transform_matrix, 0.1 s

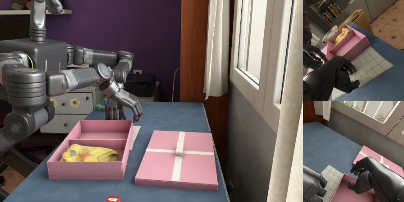R 474 -97 99, -4 25 -97, 99 14 -1, 27, tips 15 26 125, 21 67 125, 4 68 125, -12 68 121, -27 70 109. L 368 -6 33, 0 -1 -100, -6 100 -1, 24, tips 15 -27 124, 21 -66 125, 4 -66 125, -13 -67 122, -28 -69 110. Base. Camera 735 -1127 469, -16 95 -28, 99 16 -1
right matrix: -0.132 0.990 -0.043 0.474 0.958 0.138 0.252 -0.097 0.256 -0.008 -0.967 0.099; gripper: 0.027; thumb: 0.015 0.026 0.125; index: 0.021 0.067 0.125; middle: 0.004 0.068 0.125; ring: -0.012 0.068 0.121; little: -0.027 0.070 0.109
left matrix: -0.998 -0.065 0.002 0.368 -0.065 0.998 -0.011 -0.006 -0.001 -0.011 -1.000 0.033; gripper: 0.024; thumb: 0.015 -0.027 0.124; index: 0.021 -0.066 0.125; middle: 0.004 -0.066 0.125; ring: -0.013 -0.067 0.122; little: -0.028 -0.069 0.110
base: 0.000 0.000 0.000

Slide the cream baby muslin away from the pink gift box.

right matrix: -0.134 0.991 -0.031 0.483 0.957 0.137 0.256 -0.092 0.258 0.004 -0.966 0.085; thumb: 0.015 0.025 0.125; index: 0.022 0.068 0.125
left matrix: -0.998 -0.065 0.001 0.368 -0.065 0.998 -0.011 -0.006 0.000 -0.011 -1.000 0.033; thumb: 0.015 -0.026 0.124; ring: -0.013 -0.066 0.122
